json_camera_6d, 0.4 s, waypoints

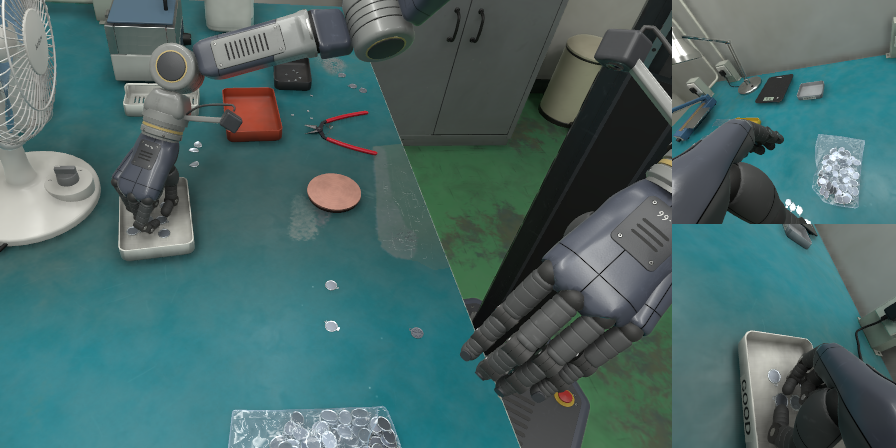R -278 -3 830, -11 70 71, -35 64 -69, 6, tips 18 32 107, 18 60 108, 6 45 63, -10 43 56, -22 42 51. L 146 71 422, -31 57 76, 68 -42 60, 96, tips 15 12 123, 21 -106 124, 4 -106 125, -13 -107 122, -28 -104 102. Camera 614, 11 -70 -71
{"right": {"position": [-0.278, -0.003, 0.830], "rotation": [0.929, 0.326, -0.177, -0.354, 0.636, -0.685], "gripper": 0.006, "thumb": [0.018, 0.032, 0.107], "index": [0.018, 0.060, 0.108], "middle": [0.006, 0.045, 0.063], "ring": [-0.010, 0.043, 0.056], "little": [-0.022, 0.042, 0.051]}, "left": {"position": [0.146, 0.071, 0.422], "rotation": [-0.662, -0.702, 0.263, 0.684, -0.422, 0.595], "gripper": 0.096, "thumb": [0.015, 0.012, 0.123], "index": [0.021, -0.106, 0.124], "middle": [0.004, -0.106, 0.125], "ring": [-0.013, -0.107, 0.122], "little": [-0.028, -0.104, 0.102]}}

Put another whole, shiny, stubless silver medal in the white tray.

{"right": {"position": [-0.278, -0.003, 0.830], "rotation": [0.928, 0.327, -0.177, -0.355, 0.636, -0.685], "gripper": 0.012, "thumb": [0.018, 0.028, 0.107], "index": [0.017, 0.064, 0.108], "middle": [0.006, 0.045, 0.064], "ring": [-0.010, 0.043, 0.056], "little": [-0.022, 0.041, 0.052]}, "left": {"position": [0.146, 0.071, 0.422], "rotation": [-0.662, -0.702, 0.262, 0.683, -0.421, 0.597], "gripper": 0.096, "thumb": [0.015, 0.012, 0.123], "index": [0.021, -0.106, 0.124], "middle": [0.004, -0.106, 0.125], "ring": [-0.013, -0.107, 0.122], "little": [-0.028, -0.104, 0.102]}}
